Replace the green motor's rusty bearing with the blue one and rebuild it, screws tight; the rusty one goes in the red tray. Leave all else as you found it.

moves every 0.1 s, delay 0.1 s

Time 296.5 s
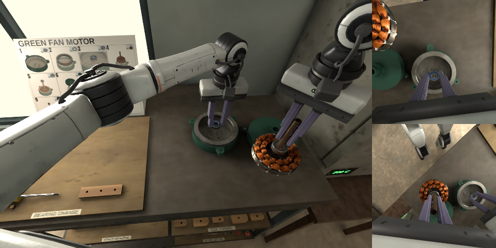C549 R563588314500600500431500572017e616517261 L528617351500600500400501492033e464550310 E512549

L500529500
L500516500500500500500
L500508500
L500506500
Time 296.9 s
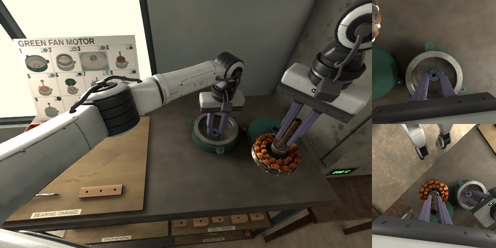C549 R563588314500600500431500572017e616517261 L528628351500600500400500492033e467555308 E512549

hold
L499501500
hold
hold
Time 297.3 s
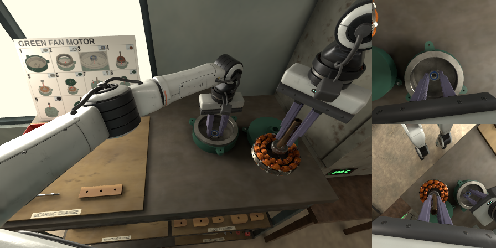C549 R563588314500600500431500572017e616517261 L528629351500600500400500492033e467556307 E512549

L500501500500500500511
hold
hold
hold
hold
